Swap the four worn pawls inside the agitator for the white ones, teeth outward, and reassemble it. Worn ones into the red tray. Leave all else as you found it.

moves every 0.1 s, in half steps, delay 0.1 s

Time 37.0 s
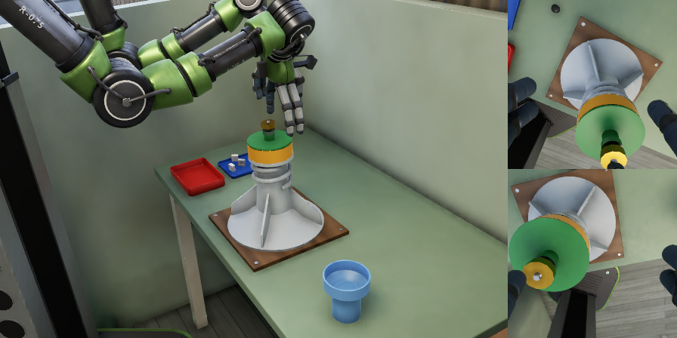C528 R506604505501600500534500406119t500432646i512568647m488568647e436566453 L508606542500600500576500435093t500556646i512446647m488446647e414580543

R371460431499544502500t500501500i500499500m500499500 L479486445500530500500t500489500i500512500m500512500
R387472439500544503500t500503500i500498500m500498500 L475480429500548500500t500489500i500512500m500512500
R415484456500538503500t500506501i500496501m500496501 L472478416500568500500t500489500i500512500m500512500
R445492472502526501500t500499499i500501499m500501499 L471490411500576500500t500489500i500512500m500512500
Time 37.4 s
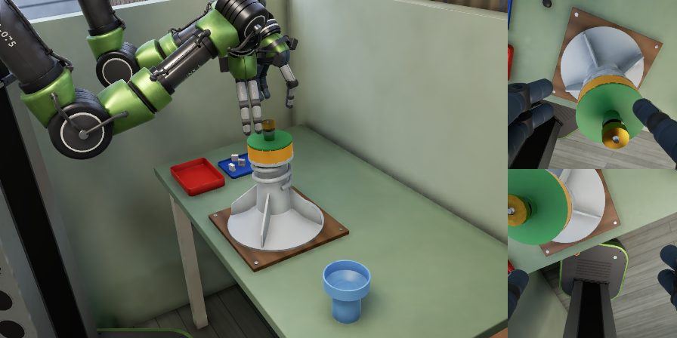C528 R487598495501600500513500401114t500435646i512565647m488565647e419576445 L505604534500600500564500423066t500543646i512460647m488460647e413580542

R473496486500516500500t500497499 L471510411500570500500t500489500i500505500m500505500
Ri500502499m500502499 L474528426500552500500t500495500i500505500m500505500
L480540448i500502500m500501500
L485542470497514500500t500496499i500505499m500505499
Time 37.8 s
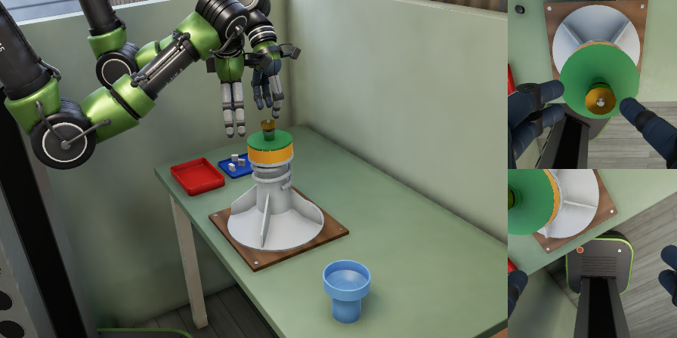C528 R483598493500600501504501400116t500433645i512566647m488566647e412578442 L501606521500600501533501406047t500533646i512468647m488469647e414580541

L491540485t500499500i500501500m500501500
L497530495t500496499i500503500m500503500
L498518499500502500500t500499500i500500501m500499500
Lt500499500
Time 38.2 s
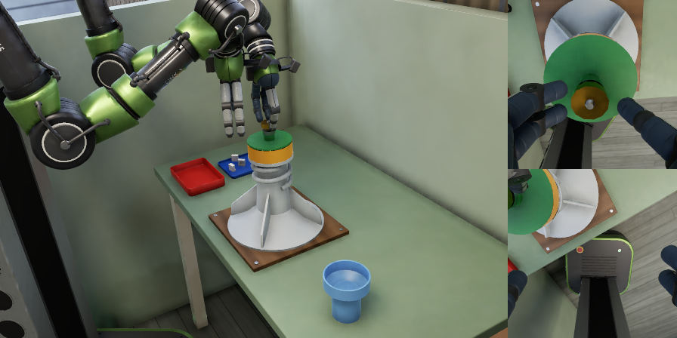C528 R483597493500600500504500400116t500433645i512566647m488566647e412578442 L500612518500600500530500405042t500530645i512471647m488471647e412580541

Lt500501500i500499500m500499500
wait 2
Lt500494500i500506500m500508500
Lt500490500i500505500m500510500
Lt500495500i500505500m500505500
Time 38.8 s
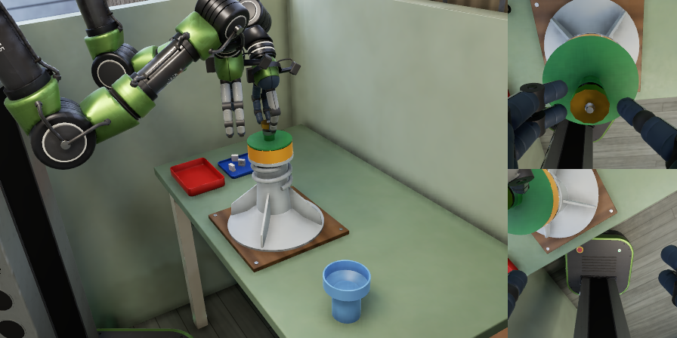C528 R483597493500600500504500400116t500433645i512566647m488566647e412578442 L500612518500600500529500404041t500530645i512471647m488472647e412580541

Lt500495500i500506500m500505500
Lt500499500i500502500m500501500
Lt500495499i500503499m500504499
Lt500491497i500505498m500507498
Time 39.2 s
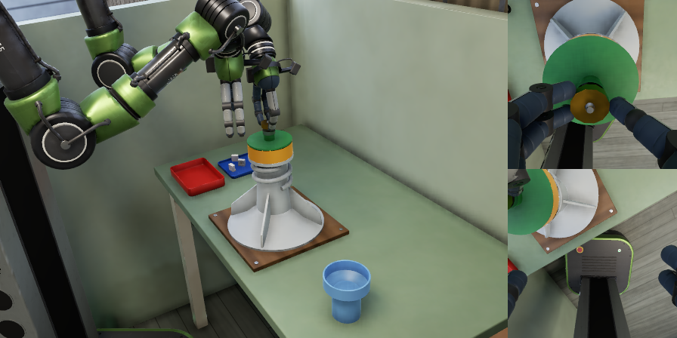C528 R483598493500600500504500400116t500433645i512566647m488566647e412578442 L500612518500600500529500404028t500523646i512478647m488478647e412580541

Lt500489496i500507497m500509497
L498498499500494500500
L498498499500486500500t500489497i500508498m500510497
L498496499500470500500
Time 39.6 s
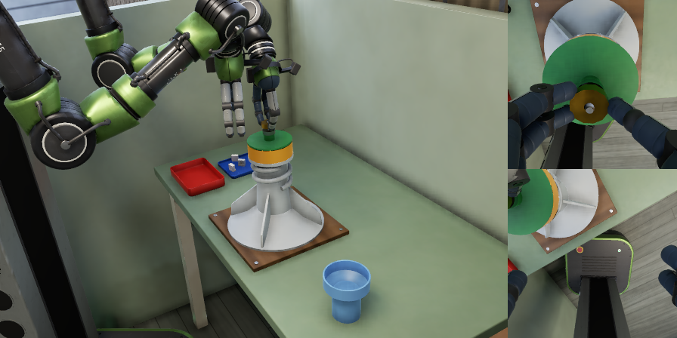C528 R483598493500600500504500400116t500433645i512566647m488566647e412578442 L500612518500600500530500405025t500521645i512478646m488479646e412580541

L498496499501454498500
L498492499501442498500t500489496m500511497
L497490500501438498500i500509498
L497478500498448499500
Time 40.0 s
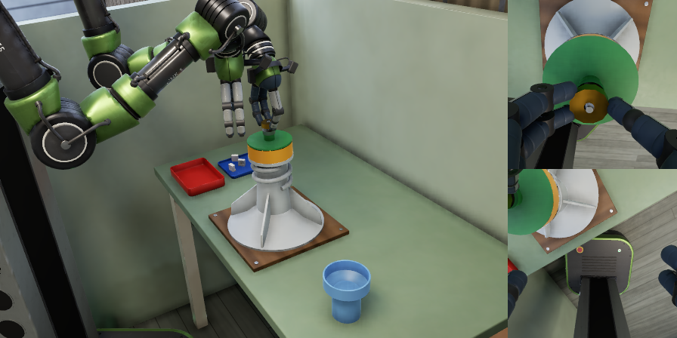C528 R483598493500600500504500400116t500433645i512566647m488566647e412578442 L500612518499600500548501413025t500521645i512479646m488479646e409581541

L497462500
L492456519500482500500
L483466550500488500500
L474498581500488500500
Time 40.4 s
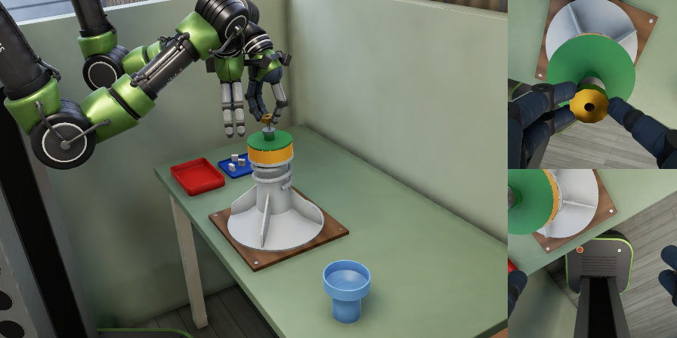C528 R483598493500600500504500400116t500433645i512566647m488566647e412578442 L500608519500600500567500426025t500521645i512479646m488479646e407581541

L468534602500484500500
R499502504500496500500 L464570607501482498500
R504506511500490500500 L467594604501480498500
R518518529500480500500 L468612595503480500500
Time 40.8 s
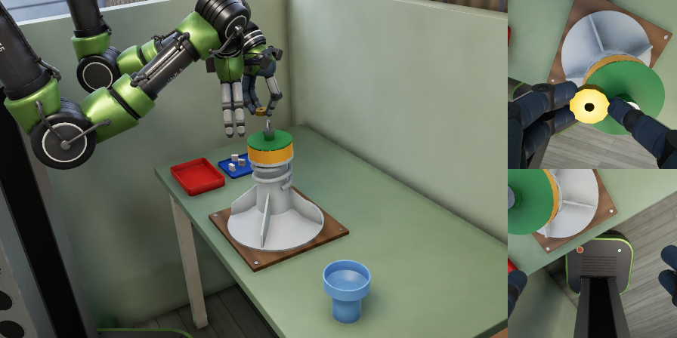C528 R483598493500600500504500400116t500433645i512566647m488566647e412578442 L496611533500600499572500431025t500521645i512479646m488479646e401581541

R535534556500468500500 L470622586502480501500
R552552582500460500500 L472628577502480501500
R565566602500458500500 L476632573501478498500
R568572607500462500500 L477634568501478498500
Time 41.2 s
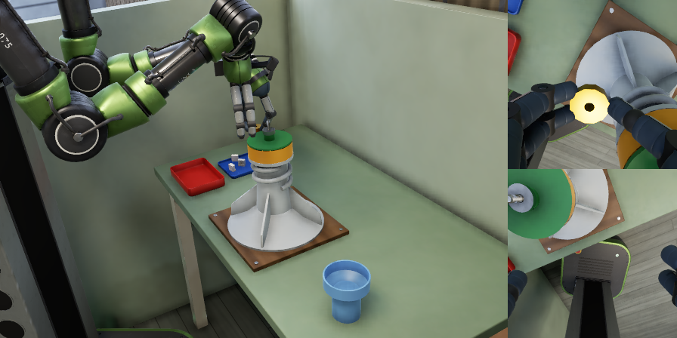C528 R487602500500600500518500402116t500433645i512566647m488566647e418576446 L492629547499600499579500439025t500521645i512479647m488479646e394581540

R565572602500470500500 L478636564501480498500
R549570580501478498500 L479638559501480498500
R530568549 L478640554501480498500
R513564523 L480638548503480500500
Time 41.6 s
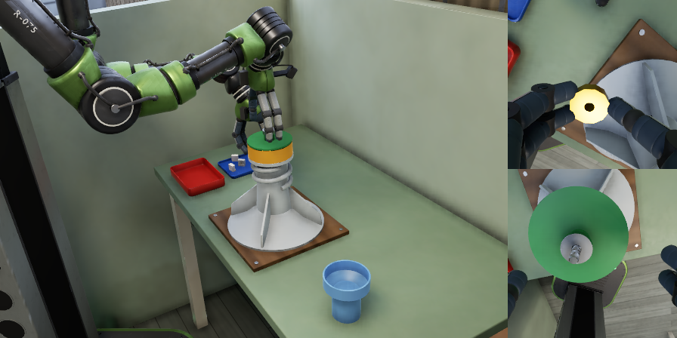C528 R498614516499600499536500407116t500433645i512566647m488566647e431568456 L489651557500600499586500449025t500521645i512479647m488479646e393581539

R502558507 L482632542503480500500
R500544500 L485616532503484500500
R498526499 L490594523501486498500
L493570512
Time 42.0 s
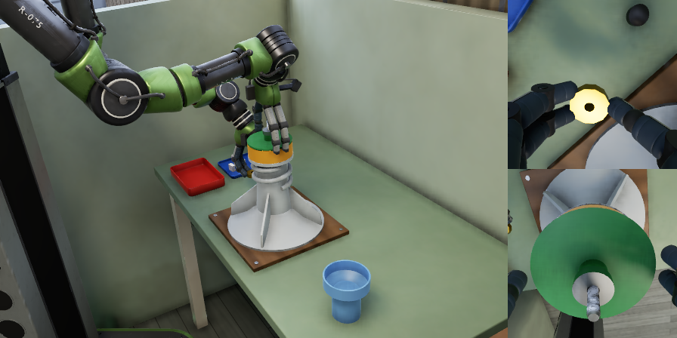C528 R500623519500600500538500407116t500433645i512566647m488566647e433567457 L486672565500600500591500458025t500521645i512479647m488479646e397581541

L496550505
L497532500
L498516499
hold
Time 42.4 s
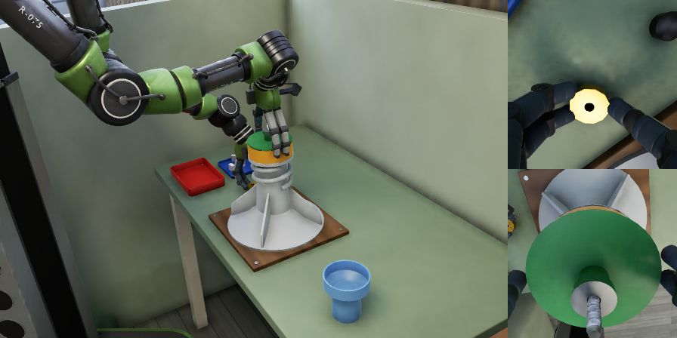C528 R500625519500600500538500407116t500433645i512566647m488566647e432567457 L485682566500600500592500461025t500521645i512479647m488479646e402581543

hold
hold
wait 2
Rt500509500i500491500m500491500 Lt500494499i500504499m500505499
Rt500503501i500498501m500498501 Lt500499500i500501500m500501500
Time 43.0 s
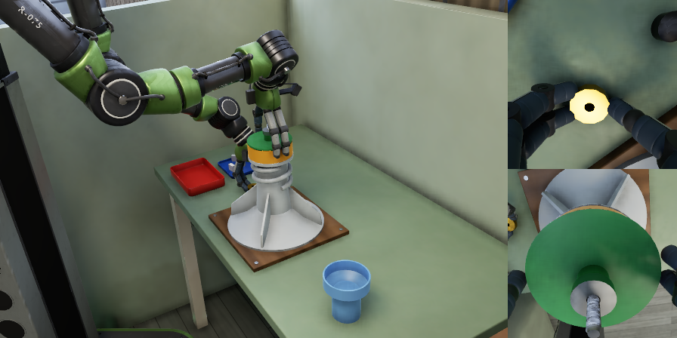C528 R500625519500600500538500407116t500433645i512566647m488566647e432567457 L486683566500600500592500461025t500521645i512479646m488479646e402581543

Rt500509501i500494501m500494501 Lt500501500i500498500m500499500
Rt500505500i500496500m500496500 Lt500502500i500497500m500497500
Rt500503499i500497499m500497499 Lt500503500i500496500m500496500
Rt500501500i500501500m500501500 Lt500506500i500493500m500493500
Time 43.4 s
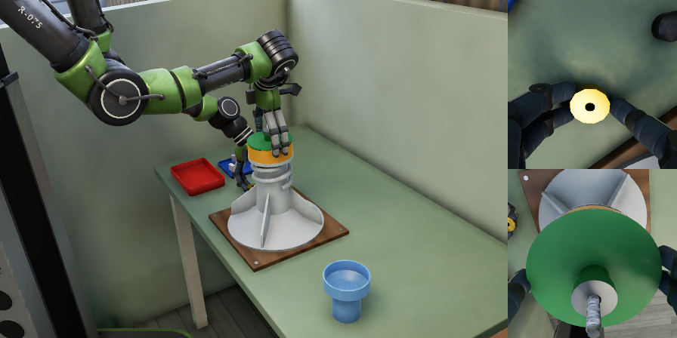C528 R500625519500600500538500407103t500440646i512560647m488560647e432567457 L485683566500600500592500461029t500523645i512477647m488477647e402581543

Rt500509501i500495501m500495501 Lt500506500i500493500m500492500
Rt500517502i500489502m500489502 Li500493500m500493500
Rt500518501i500485502m500485502 Lm500494500
Rt500519500i500483501m500483501 Li500497500
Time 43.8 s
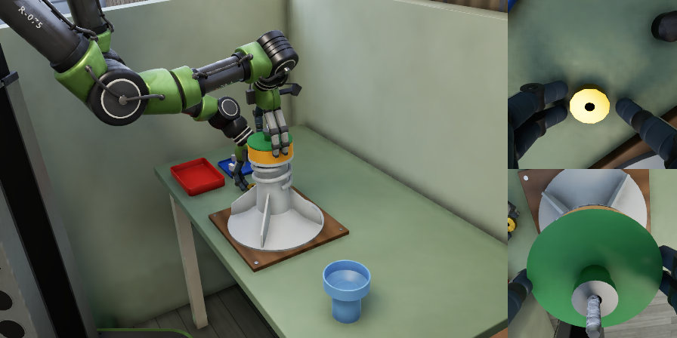C528 R500625519500600500538500407100t500443646i512560647m488560647e432567457 L485683566500600500592500461042t500529645i512470646m488470646e402581543

R498492499 Lm500498500
R498480499
R498464499 Lm500500501
R498448499 Li500501500m500501500
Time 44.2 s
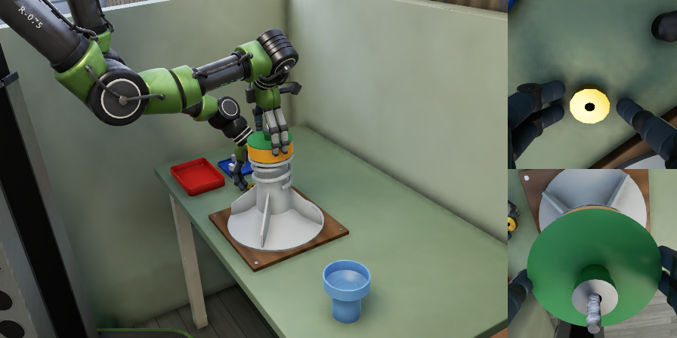C528 R500624519500600500538500407100t500443645i512559647m488559647e432567457 L485683566500600500592500461044t500530645i512469646m488468646e402581543

R497436498 L498492499
R497430498 L498478499500500500500i500502500m500502500
R497424498 L503462490500502500500i500502500m500502500
R498416499 L514446473500506500500m500502500
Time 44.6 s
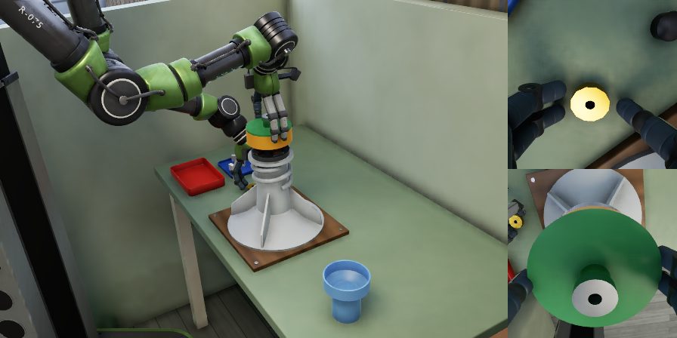C528 R500614519500600500538500407100t500443645i512559647m488559647e433567457 L485681566500600500592500461043t500530645i512470646m488469647e402581543

R501414488500504500500 L527426453500512500500
R507420472500508500500 L541406435500520500500
R515442443499520502500 L550386427500526500500
R523472413500536500500 L555370431500532500500
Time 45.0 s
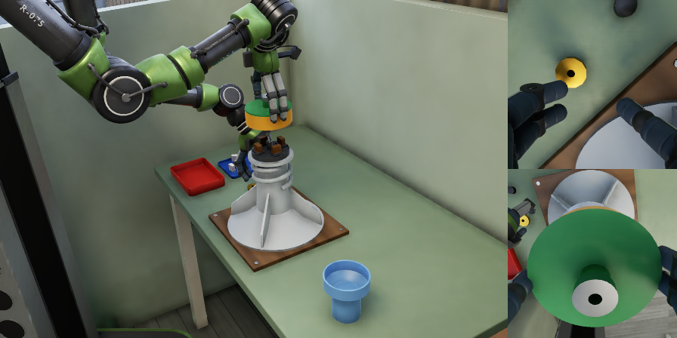C528 R500602517500600500536500407100t500443645i512559647m488559647e434566458 L490670559500600500589500455042t500530645i512471646m488471647e399581541

R529508393500550500500 L555360437500536500500
R530542388500560500500 L550354443500540500500
R527570394500564500500 L547352443499542502500
R526590403500564500500 L545352443499542502500
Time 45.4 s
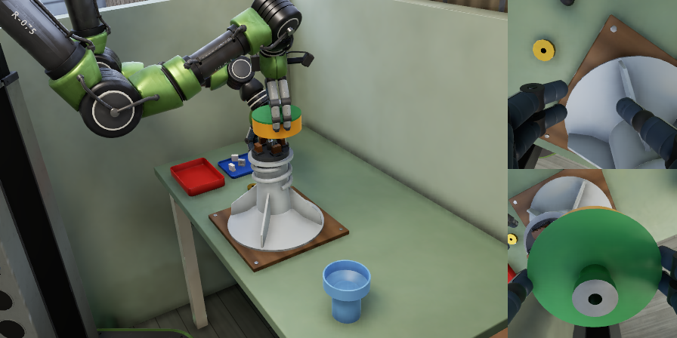C528 R505603502500600500510500401100t500443645i512559647m488559647e432569451 L499649550500600501579500438042t500530645i512471646m488471647e400581542

R523604413500564500500 L542356437499544502500
R522612421498562499500 L535362426499546502500
R520616426498562499500 L528384410500544500500
R519620431498560499500 L516414396500540500500
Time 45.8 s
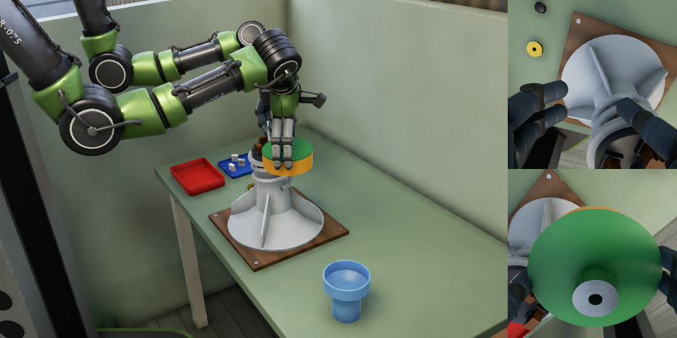C528 R509620488499600500476500403100t500443645i512559647m488559647e425574444 L506627540500600500562500421042t500530645i512471646m488471647e408581543

R515622436500560497500 L506450398500532500500
R516624438500558497500 L498480415499522502500
R513626444500558497500 L496494443
R514628447498558499500 L495500468
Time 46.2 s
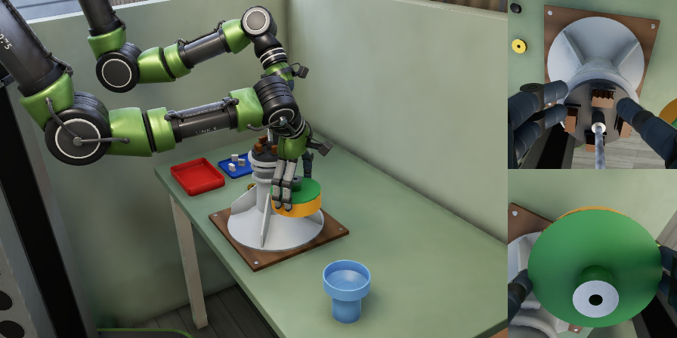C528 R513639478499600500446500416100t500443645i512559647m488559647e420576440 L507619525500600501548501412042t500530645i512471646m488471647e414580541

R513628451498558499500 L496500486498502499500
R512628456500558497500
R510622462500554497500
R506610469500550497500
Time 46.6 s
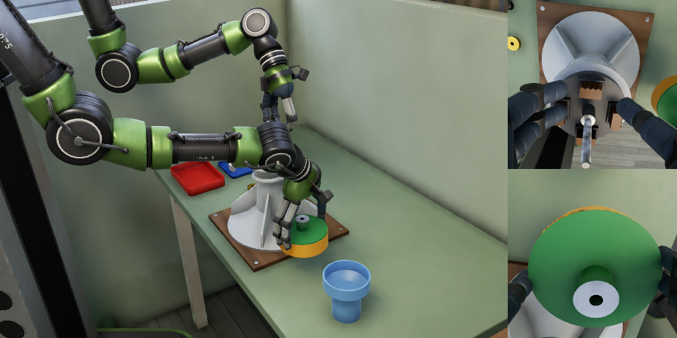C528 R515659471499600500423499437100t500443645i512559647m488559647e422575439 L507619522500600500546500411042t500530645i512471646m488471647e414580541

R503590480501538498500
R500568490501524498500
R499544494
R498524499498504499500
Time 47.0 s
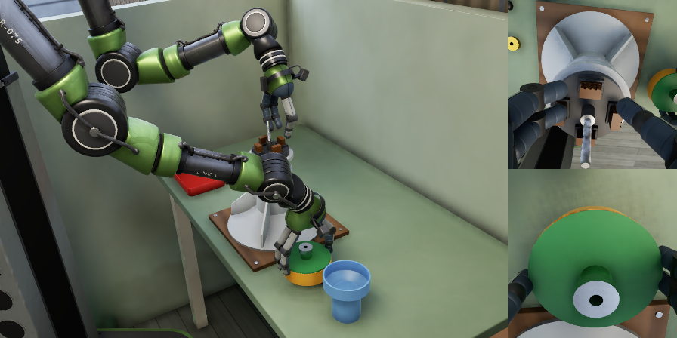C528 R516674467500600501412500453100t500443645i512559647m488559647e428573441 L507619522500600500546500411042t500530645i512471646m488471647e414580541

R498508499
hold
hold
hold
hold
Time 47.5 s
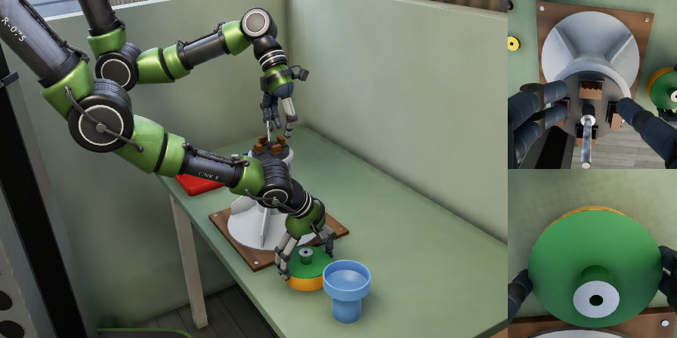C528 R516676467500600500411500454100t500443645i512559647m488559647e431571442 L507619522500600500546500411042t500530645i512471646m488471647e414580541

hold
R499496502
hold
hold
R499498502
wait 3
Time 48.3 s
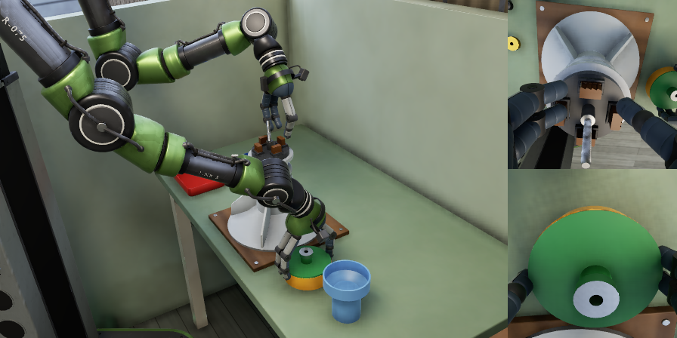C528 R516676468500600500411500454100t500443645i512559647m488559647e431571442 L507619522500600500546500411042t500530645i512471646m488471647e414580541

L497488500t500496500i500504500m500504500
L497480500t500495500m500505500
L500490500i500505500m500505500
L500510500t500496500i500504500m500505500
L498528499i500502500m500502500
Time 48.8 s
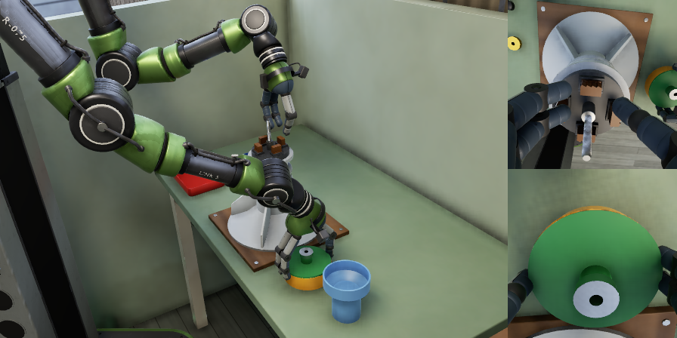C528 R516676468500600500411500454100t500443645i512559647m488559647e431571442 L507617522500600500546500411034t500526645i512474646m488475646e414580541

L497536500t500492498i500506499m500506499
L497536500t500497500i500502500m500502500
L497532500t500492498i500506499m500507499
L498520499t500503501i500499500m500499500
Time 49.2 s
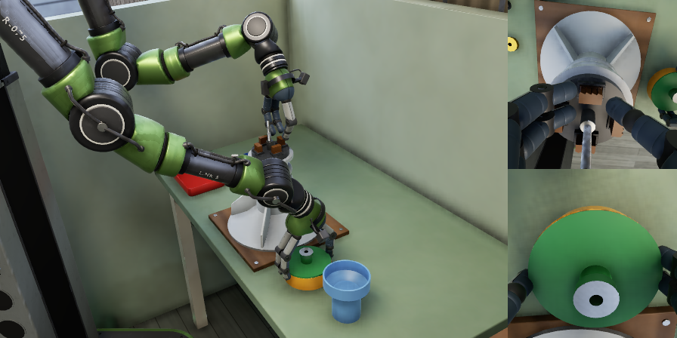C528 R516676468500600500411500454100t500443645i512559647m488559647e431571442 L507622522500600500546500411023t500520644i512479646m488479646e413580541

Lt500504501i500498501
hold
hold
hold
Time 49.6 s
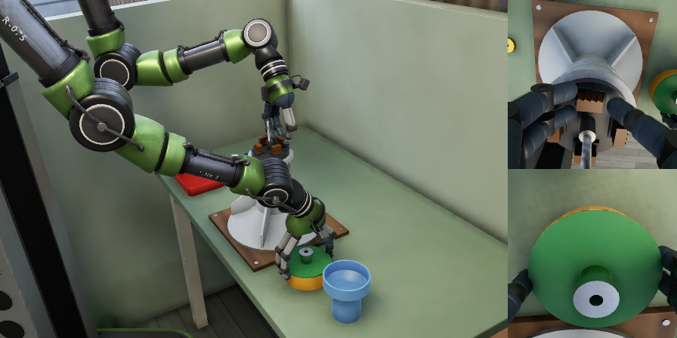C528 R516676468500600500411500454100t500443645i512559647m488559647e431571442 L507625522500600500546500411026t500522645i512478647m488479646e413580541

Lt500495500i500505500m500504501
hold
Lt500495500i500506500m500504500
Lt500499500i500501500m500501500
Lt500496499i500504499m500504499
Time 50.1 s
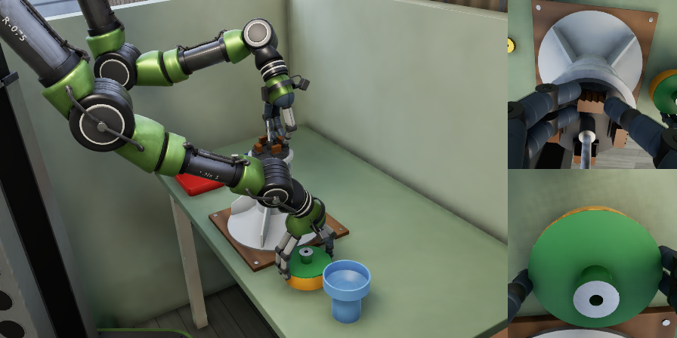C528 R516676468500600500411500454100t500443645i512559647m488559647e431571442 L507625522500600500546500411019t500518645i512482647m488482647e413580541

hold
L497492500i500503499
L497478500i500503499
L499464512
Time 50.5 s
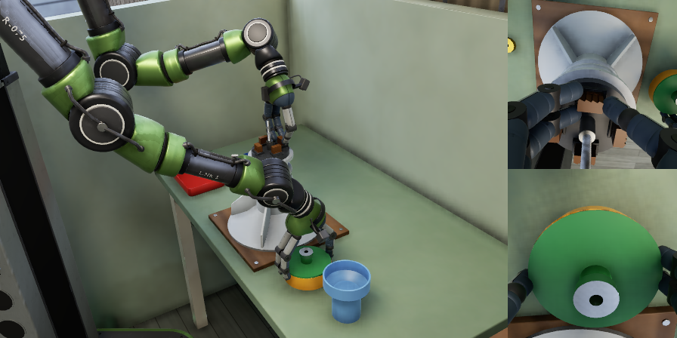C528 R516676468500600500411500454100t500443645i512559647m488559647e431571442 L507624522500600500546500411017t500517645i512483647m488484647e413580541

L501456528
L493464561500498500500
L480486596500494500500
L459518620500492500500t500496499
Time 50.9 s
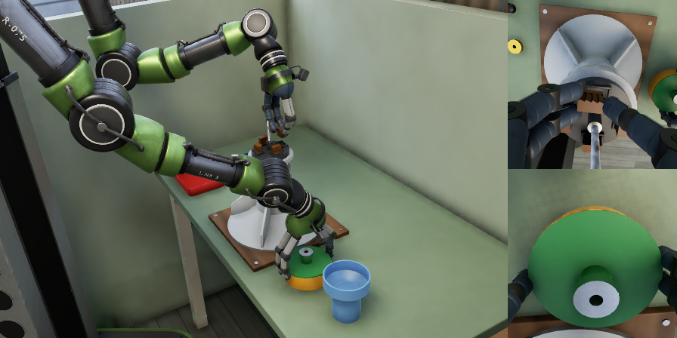C528 R516676468500600500411500454100t500443645i512559647m488559647e431571442 L507619526500600500547500411016t500517645i512483647m488484647e414580541

L438548624500490500500m500503499
L418572614502490501500i500504499
L407586602502488501500
L398596590502488501500t500496499m500504499
